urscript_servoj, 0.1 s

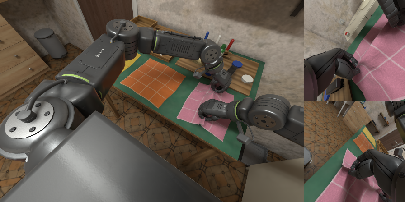R joints 87 43 -100 123 82 -41 -11, 395 -16 839, 10 4 -99, 1 100 4, 0, tips 14 32 104, 16 42 100, 3 39 98, -10 50 103, -24 52 92. L joints 87 26 -98 84 104 -43 -44, 562 -8 839, 21 -1 -98, 0 100 -1, 0, tips 15 -33 103, 20 -45 102, 4 -43 101, -11 -51 102, -23 -52 92. Torso joints 623. Base. Head 34 57. Camera 112 39 1279, 44 31 -84, 57 -82 0
servoj([1.5162, 0.7504, -1.7537, 2.1507, 1.4289, -0.7137, -0.1892]) # right
rq_move(255) # right
set_thumb([0.014, 0.032, 0.104]) # right
set_index([0.016, 0.042, 0.100]) # right
set_middle([0.003, 0.039, 0.098]) # right
set_ring([-0.010, 0.050, 0.103]) # right
set_little([-0.024, 0.052, 0.092]) # right
servoj([1.5204, 0.4550, -1.7132, 1.4598, 1.8142, -0.7537, -0.7653]) # left
rq_move(255) # left
set_thumb([0.015, -0.033, 0.103]) # left
set_index([0.020, -0.045, 0.102]) # left
set_middle([0.004, -0.043, 0.101]) # left
set_ring([-0.011, -0.051, 0.102]) # left
set_little([-0.023, -0.052, 0.092]) # left
set_torso([0.623])
set_base([0.000, 0.000, 0.0000])
set_head([0.6006, 0.9992])

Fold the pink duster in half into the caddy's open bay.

servoj([1.5296, 0.7521, -1.7416, 2.1559, 1.4490, -0.7267, -0.1900]) # right
set_thumb([0.016, 0.041, 0.101]) # right
set_index([0.017, 0.034, 0.096]) # right
set_middle([0.004, 0.037, 0.097]) # right
set_little([-0.023, 0.052, 0.092]) # right
servoj([1.5315, 0.4571, -1.7055, 1.4650, 1.8180, -0.7659, -0.7578]) # left
set_thumb([0.018, -0.052, 0.093]) # left
set_index([0.017, -0.034, 0.096]) # left
set_middle([0.004, -0.038, 0.097]) # left
set_little([-0.024, -0.053, 0.091]) # left
